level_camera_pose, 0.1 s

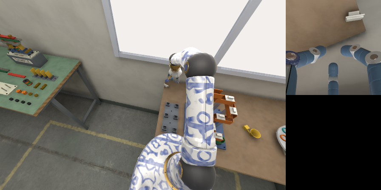R 257 673 623, 25 93 26, -28 -18 94, 30, tips 0 -23 147, 20 11 147, -20 11 147. Base. Camera 815, 0 82 57, 100 0 0
R564668406525593526472482594030t500500500i500500500m500500500 B500500500

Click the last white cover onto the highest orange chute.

R554676406529590532467478592030t500501500
